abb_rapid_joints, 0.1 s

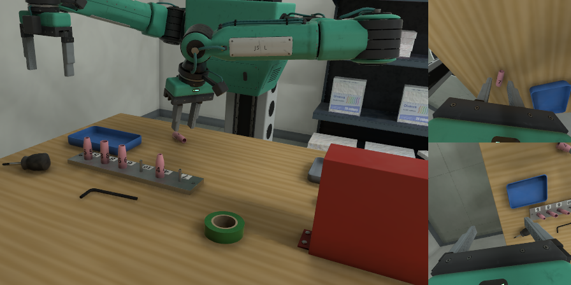R joints 106 30 -94 75 -78 97 -135, 690 -186 976, 0 0 -100, 0 100 0, 110. L joints 97 35 -97 106 106 -75 -50, 529 76 848, -13 -24 -96, 88 -47 0, 35. Torso joints 484. Camera 1299 543 1137, -84 -41 -35, -46 89 5
T_ROB_R: MoveAbsJ [105.6,30.1,-94.3,75.2,-78.0,96.8,-134.6], vmax, fine, tool0;
T_ROB_R: g_MoveTo 110.0;
T_ROB_L: MoveAbsJ [96.6,35.3,-97.3,105.8,106.0,-74.9,-50.0], vmax, fine, tool0;
T_ROB_L: g_MoveTo 34.8;
Set_torso [484.2];

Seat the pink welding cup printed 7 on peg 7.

T_ROB_L: MoveAbsJ [94.7,34.9,-98.0,105.4,104.1,-73.5,-50.1], vmax, fine, tool0;
